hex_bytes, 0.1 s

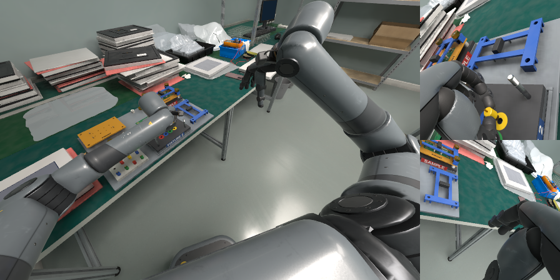R 146 262 441, 0 100 0, -29 0 96, 96, tips 17 -13 122, 29 106 123, 6 107 125, -18 107 121. L -181 471 510, -1 100 3, 3 3 -100, 2, tips 17 -32 107, 25 -55 109, 6 -45 63, -14 -42 56. Base. Camera 527, 0 75 66, 100 0 0

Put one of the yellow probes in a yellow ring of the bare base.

800800800800800800000800800800800800800800800800800800800800800800800800800FEE800800800800800800800800800800800800800800800
